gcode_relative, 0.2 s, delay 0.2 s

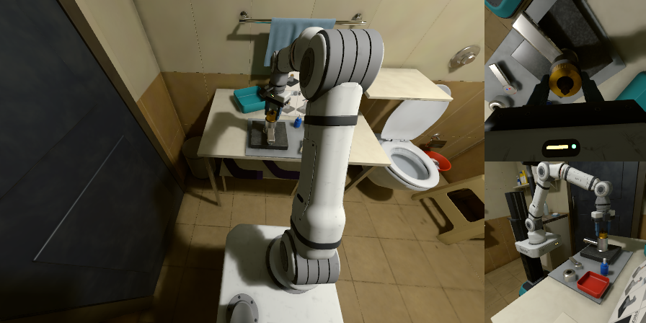R 631 58 146, -1 0 -100, 60 80 0, 49. Base. Camera -3 155 622, 59 4 -80, 7 -100 0

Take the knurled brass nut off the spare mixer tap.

G91 G1 X0.0 Y-0.2 Z1.1 A0.2 B-0.2 C23.8 S39.5
